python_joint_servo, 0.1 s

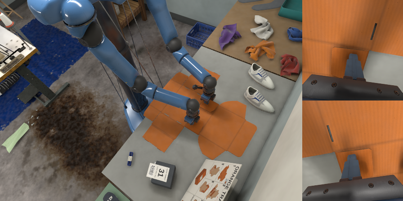R joints -16 22 61 0 -83 15, 542 -85 841, 0 0 -100, -1 100 0, 0. L joints -15 21 62 0 -83 15, 542 95 841, 0 0 -100, -1 100 0, 0. Torso joints 800. Base. Camera 805 -537 2030, -42 31 -85, 77 62 -15
right.servo_j([-0.276, 0.384, 1.060, -0.002, -1.449, 0.270])
right.gripper.move(0.000)
left.servo_j([-0.257, 0.374, 1.076, -0.004, -1.452, 0.265])
left.gripper.move(0.000)
torso.move(0.800)
base.move(0.000, 0.000, 0.000)

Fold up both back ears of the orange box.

right.servo_j([-0.275, 0.394, 1.043, -0.002, -1.445, 0.269])
right.gripper.move(0.001)
left.servo_j([-0.255, 0.383, 1.061, -0.003, -1.448, 0.263])
left.gripper.move(0.010)
